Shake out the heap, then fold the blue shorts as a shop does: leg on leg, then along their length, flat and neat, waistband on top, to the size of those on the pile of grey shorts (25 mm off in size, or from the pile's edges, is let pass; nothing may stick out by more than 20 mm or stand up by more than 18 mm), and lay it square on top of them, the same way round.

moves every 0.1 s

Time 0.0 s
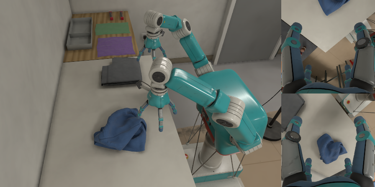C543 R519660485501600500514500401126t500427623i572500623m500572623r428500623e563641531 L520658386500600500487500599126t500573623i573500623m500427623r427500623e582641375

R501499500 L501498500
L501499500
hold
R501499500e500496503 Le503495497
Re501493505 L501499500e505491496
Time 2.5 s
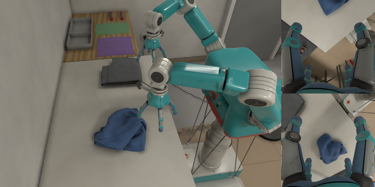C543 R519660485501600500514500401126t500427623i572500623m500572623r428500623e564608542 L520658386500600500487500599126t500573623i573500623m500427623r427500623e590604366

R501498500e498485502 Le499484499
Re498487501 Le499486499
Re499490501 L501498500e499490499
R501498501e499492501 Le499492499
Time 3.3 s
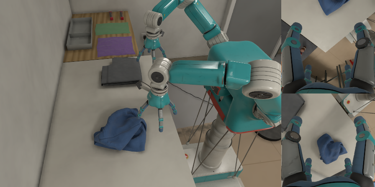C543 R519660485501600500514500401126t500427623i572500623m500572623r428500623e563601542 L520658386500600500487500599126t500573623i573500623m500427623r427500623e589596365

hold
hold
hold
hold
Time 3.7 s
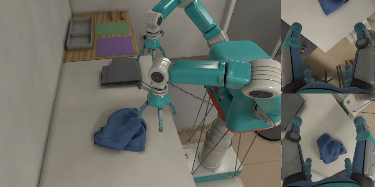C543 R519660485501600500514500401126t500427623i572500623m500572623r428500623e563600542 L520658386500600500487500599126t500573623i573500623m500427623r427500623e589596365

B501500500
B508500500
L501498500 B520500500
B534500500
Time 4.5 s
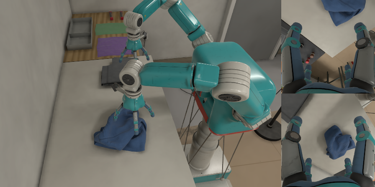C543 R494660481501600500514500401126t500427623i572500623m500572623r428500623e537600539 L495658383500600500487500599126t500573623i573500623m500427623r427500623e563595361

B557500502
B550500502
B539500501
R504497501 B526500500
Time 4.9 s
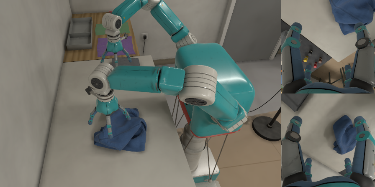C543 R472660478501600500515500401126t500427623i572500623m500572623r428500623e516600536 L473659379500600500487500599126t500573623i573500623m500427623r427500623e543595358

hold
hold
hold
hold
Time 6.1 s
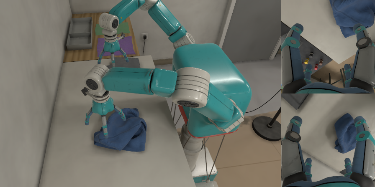C543 R470660477501600500515500401126t500427623i572500623m500572623r428500623e513600535 L470662382500600500487500599122t500568624i568500624m500432624r432500624e537597358

L493523517t500490500i489500500m500511500r511500500e483517496
L493525518t500493500i489500500m500511500r511500500e482518499
L492525518t500495500i489500500m500511500r511500500
L491526519t500495500i489500500m500511500r511500500
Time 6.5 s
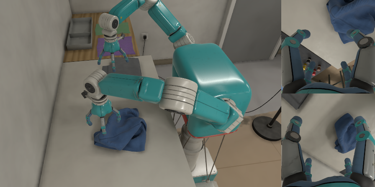C543 R470660477501600500515500401126t500427623i572500623m500572623r428500623e513600535 L466673389500600500487500599097t500556624i554500624m500446624r446500624e530605358

L491526520t500495500i496500500m500504500r504500500
L492527520t500493500i496500500m500504500r504500500
L492527519t500499500i499500500m500501500r501500500
L492526519t500495500i485500498m500515498r515500498
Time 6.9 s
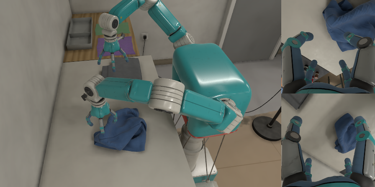C543 R470660477501600500515500401126t500427623i572500623m500572623r428500623e513600535 L462685398500600500487500599085t500550624i548500623m500452623r452500623e523611364

L492526519t500499500i498500500m500502500r502500500
L492525518500499500500t500496500
L492523517e488516517
L493521516i503500500m500497500r497500500e490514517
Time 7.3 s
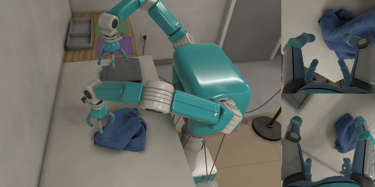C543 R470660477501600500515500401126t500427623i572500623m500572623r428500623e513600535 L458696405500600500486500599079t500547624i545500623m500455623r455500623e517618371

L495518514
L497510508
hold
L501499500
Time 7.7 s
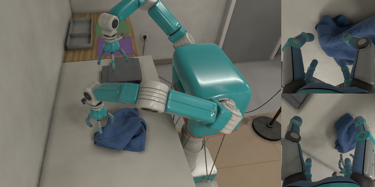C543 R470660477501600500515500401126t500427623i572500623m500572623r428500623e513600535 L457702409500600500486500599079t500547624i546500623m500454623r454500623e514622375

hold
L501499500
L500506500
L500514499
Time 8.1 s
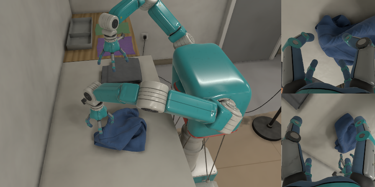C543 R470660477501600500515500401126t500427623i572500623m500572623r428500623e513600535 L457703409500600500486500599079t500547624i546500623m500454623r454500623e514622375

L500519498
L500521498
L500522499
L500522499
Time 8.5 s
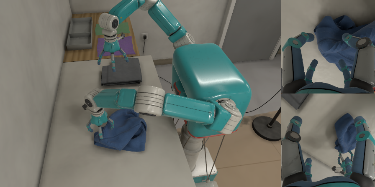C543 R470660477501600500515500401126t500427623i572500623m500572623r428500623e513600535 L456713408500600500486500599079t500547624i546500623m500454623r454500623e512628375

L499522498
L499521498
L499519499
L500517499
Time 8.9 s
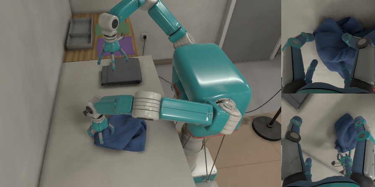C543 R470660477501600500515500401126t500427623i572500623m500572623r428500623e514600535 L455722408500600500486500599079t500547624i546500623m500454623r454500623e510634375

L501510499
hold
hold
hold
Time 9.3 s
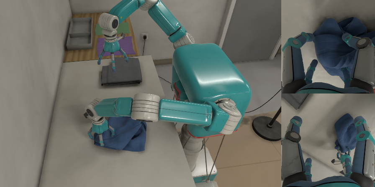C543 R470660477501600500515500401126t500427623i572500623m500572623r428500623e514600535 L455725408500600500486500599079t500547624i546500623m500454623r454500623e509635375

hold
L501497500
hold
L501497500
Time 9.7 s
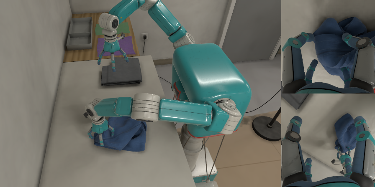C543 R470660477501600500515500401126t500427623i572500623m500572623r428500623e514600535 L455725408500600500486500599079t500547624i546500623m500454623r454500623e509635375

hold
hold
hold
Lt500496500i495500500m500505500r505500500
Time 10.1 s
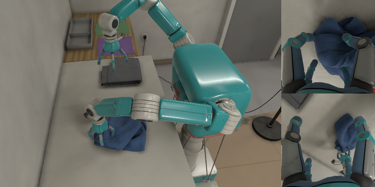C543 R470660477501600500515500401126t500427623i572500623m500572623r428500623e514600535 L455725407500600500486500599079t500547624i546500623m500454623r454500623e509635375

hold
Lt500495500i495500500m500505500r505500500
Lt500495500i495500500m500505500r505500500
Lt500495500i495500500m500505500r505500500
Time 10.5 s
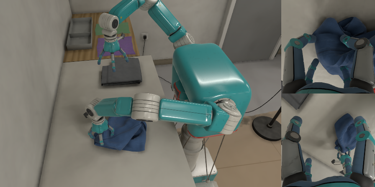C543 R470660477501600500515500401126t500427623i572500623m500572623r428500623e514600535 L455725407500600500486500599069t500541624i541500623m500459623r459500623e509635375

Lt500495500i495500500m500505500r505500500
Lt500494500i495500500m500505500r505500500
Lt500494500i495500500m500505500r505500500
Lt500494500i494500500m500506500r505500500
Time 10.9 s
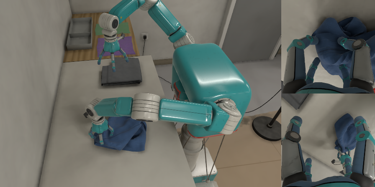C543 R470660477501600500515500401126t500427623i572500623m500572623r428500623e514600535 L455725407500600500486500599057t500535624i535500623m500464623r464500623e509635375

Lt500494500i494500500m500506500r506500500
Lt500494500i494500500m500506500r506500500
Lt500494500i494500500m500506500r506500500
Lt500494500i494500500m500506500r506500500
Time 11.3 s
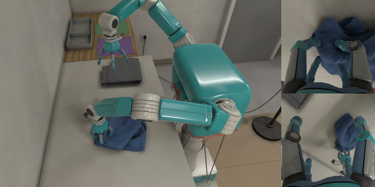C543 R470660477501600500515500401126t500427623i572500623m500572623r428500623e514600535 L455725407500600500486500599043t500527624i529500623m500471624r470500624e509635375

Lt500494500i494500500m500506500r506500500
Lt500494500i494500500m500506500r506500500
Lt500494500i494500500m500506500r506500500
Lt500494499i494500499m500506499r507500499
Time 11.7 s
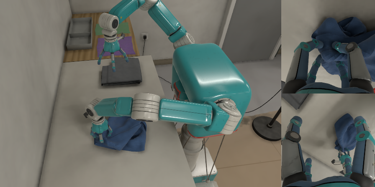C543 R470660477501600500515500401126t500427623i572500623m500572623r428500623e514600535 L455725407500600500486500599030t500520624i522500624m500477624r475500624e509635375

Lt500494499i494500499m500506499r507500499
Lt500494499i494500499m500506499r507500499
Lt500495500i495500500m500505500r506500500
Lt500495500i495500500m500505500r506500500
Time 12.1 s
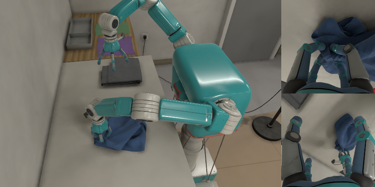C543 R470660477501600500515500401126t500427623i572500623m500572623r428500623e514600535 L455725408500600500486500599018t500514623i517500623m500482623r481500624e509635375

Lt500495500i495500500m500505500r506500500
Lt500494500i494500500m500506500r507500499
Lt500494500i494500500m500507500r508500499
Lt500493499i494500499m500507499r508500498
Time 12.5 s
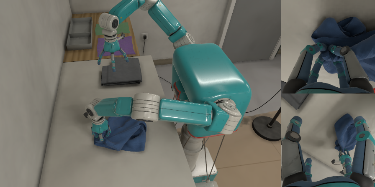C543 R470660477501600500515500401126t500427623i572500623m500572623r428500623e514600535 L455725408500600500486500599011t500510625i513500624m500486625r485500625e509635375

Lt500492499i492500499m500508499r509500499
Lt500497498i491500498m500509498r505500498
Li491500498m500510498
Lt500488494i487500493m500514493r515500493
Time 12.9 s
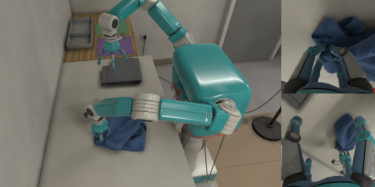C543 R470660477501600500515500401126t500427623i572500623m500572623r428500623e514600535 L455725408500600500486500599009t500510625i512500626m500488626r485500626e509635375

Lt500477486i472500480m500529479r531500480
Lt500468477i461500465m500540464r541500466
Lt500467473i459500460m500541459r542500461
hold
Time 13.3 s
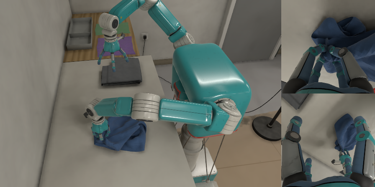C543 R470660477501600500515500401126t500427623i572500623m500572623r428500623e514600535 L455725408500600500486500599004t500507625i509500625m500490625r489500624e509635375

Lm500540461
hold
hold
hold
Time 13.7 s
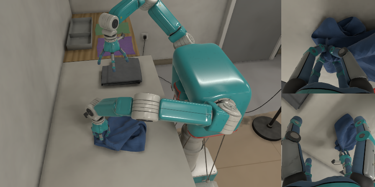C543 R470660477501600500515500401126t500427623i572500623m500572623r428500623e514600535 L455725408500600500486500599004t500507624i509500625m500490625r489500624e509635375

hold
hold
hold
hold
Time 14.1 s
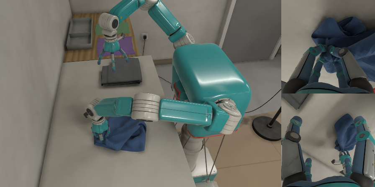C543 R470660477501600500515500401126t500427623i572500623m500572623r428500623e514600535 L455725408500600500486500599004t500507624i509500625m500490625r489500624e509635375

hold
hold
hold
hold
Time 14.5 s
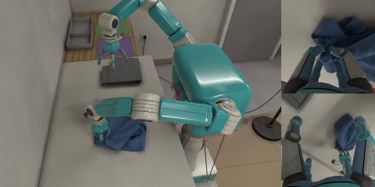C543 R470660477501600500515500401126t500427623i572500623m500572623r428500623e514600535 L455725408500600500486500599004t500507624i509500625m500490625r489500624e509635375

hold
hold
hold
R504497501499500501500 L503487501500500501500
R507496502497500502500 L504474501500500502500e507479499
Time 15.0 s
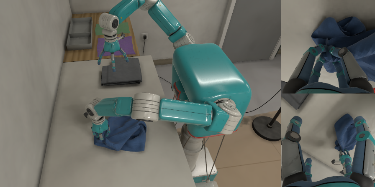C543 R470660478500600499515499401126t500427623i572500623m500572623r428500623e514600536 L456723408500600500486500599004t500507624i509500625m500490625r489500624e510634375

R509495503497500503500 L505467502500500502500e509475499
R509496504497500502500 L506466502500500502500e510475498
R509496503497500502500 L505465502500500502500
R509495503496500503500 L505464502500500502500
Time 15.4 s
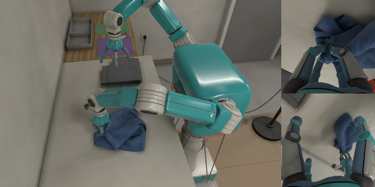C543 R473659479497600495515495401126t500427623i572500623m500572623r428500623e517599541 L457709408496600500486500599004t500507624i509500625m500490625r489500624e514623374

R510494504496500503500 L506463502499500502500
R510495504496500503500 L506462502499500502500
R510495503496500503500 L505461502500500503500
R510495503496500503500 L506460502500500503500
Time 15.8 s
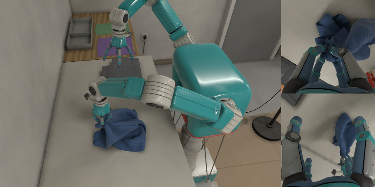C543 R477657480492599489515490402126t500427623i572500623m500572623r428500623e521599547 L459694409493600499486500599004t500507624i509500625m500490625r489500624e519613373

R511494504496500503500 L506459502499500503500
R511494504496500503500 L506458502499500504500e517478501
R511494504496500503500 L506457502499500506500e519477501
R511495504496500503500 L506457502499500507500e520478500
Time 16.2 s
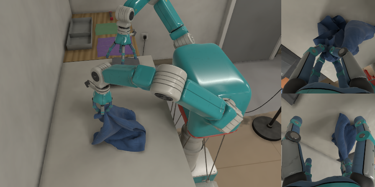C543 R481655481488598483516485402126t500427623i572500623m500572623r428500623e525600553 L462676410486599498486500599004t500507624i509500625m500490625r489500624e527604372

R511494504496500503500 L505456502499500507500e520479500
R511494504496500503500 L505456502499500507500
R511495504496501503500 L505456502499500508500
R511495504496500503500 L506456502499500508500
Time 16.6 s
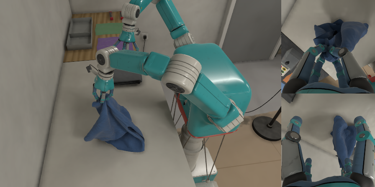C543 R485653483483596477516480403126t500427623i572500623m500572623r428500623e530601559 L463658411475597496486500599004t500507624i509500624m500490625r489500624e535595372

R511494504496500503500 L506455502499500508500
R511494504496500503500 L505455502499500508500
R511495504496500504500 L505457502499500507500
R511495504495500503500 L505457503499500507500e512492499
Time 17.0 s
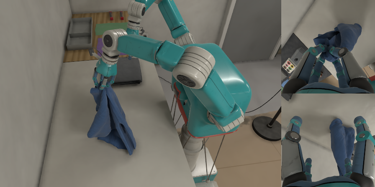C543 R490651484478593471517475405126t500427623i572500623m500572623r428500623e534603565 L465640411464593495486500599004t500507624i509500624m500490625r489500624e543590372

R511495504495500503500 L505457502499500508500
R510494504496500503500 L505457502499500508500
R510494504496500503500 L505458502499500507500
R510495503496500503500 L505459503499500507500
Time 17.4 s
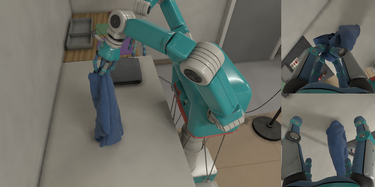C543 R494649486474590465518469407126t500427623i572500623m500572623r428500623e538606570 L466622412454589494486500599004t500507624i509500624m500491625r489500624e547587372

R510495503496500503500 L505461502499500507500e506497502
R510495503497500503500 L505462501499500507500
R510496504497500503500 L504463501499500506500
R509495504497500502500 L504463502499500506500
